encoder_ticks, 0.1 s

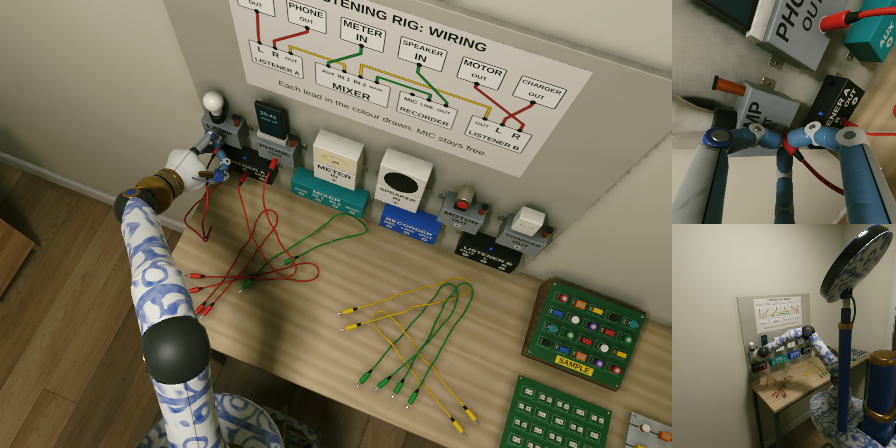R joints -19 30 27 92 88 -51 109, 663 274 241, 89 -13 -45, -43 12 -89, 9, tips 0 -11 131, 12 6 132, -11 7 132. Torso joints 461. Base. Camera 199 -172 1282, 35 13 -93, 38 -92 1
1834,2392,2360,3091,3044,1463,3290,9,0,-11,131,12,6,132,-11,7,132,461,0,0,2048

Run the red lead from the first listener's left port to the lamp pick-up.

1832,2389,2368,3079,3091,1435,3241,0,0,-11,132,-5,2,119,4,2,120,461,0,0,2048
